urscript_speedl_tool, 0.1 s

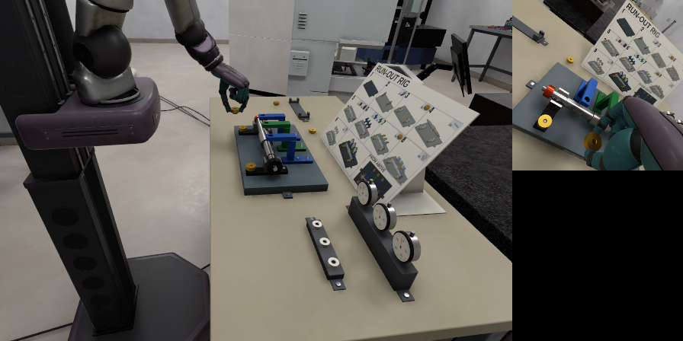R -51 324 832, 0 100 -1, 100 0 3, 11, tips 15 28 125, 16 65 125, 6 44 64, -10 41 58, -21 38 54. Base. Camera 1331, 2 55 84, 100 -4 0

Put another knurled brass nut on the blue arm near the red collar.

speedl(in_tool([0.005, 0.064, -0.043, -0.05, 0.05, -0.66]), a=5)
rq_move(255)
set_thumb([0.000, 0.000, 0.000])
set_index([0.000, 0.000, 0.000])
set_middle([0.000, 0.000, 0.000])
set_ring([0.000, 0.000, 0.000])
set_little([0.000, 0.000, 0.000])
set_base([0.000, 0.000, 0.00])
